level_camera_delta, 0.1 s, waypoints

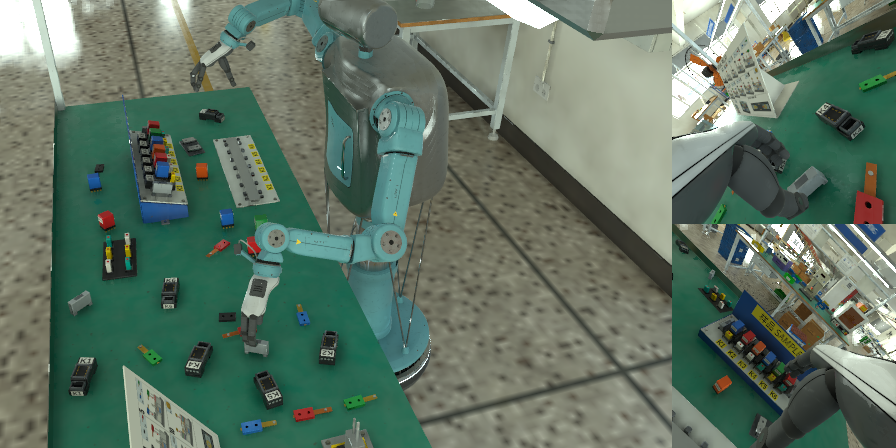R -354 917 1976, 0 100 0, -94 0 -35, 96, tips 15 -12 123, 21 106 124, 4 106 125. L -154 1127 1118, 0 100 0, 21 0 98, 52, tips 15 -13 124, 21 -80 126, 4 -80 125. Base. Camera 1993, 2 59 81, 100 -3 0

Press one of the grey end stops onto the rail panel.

R500500500t500500500i500500500 L500515502500501500496t500499500i500498500m500498500
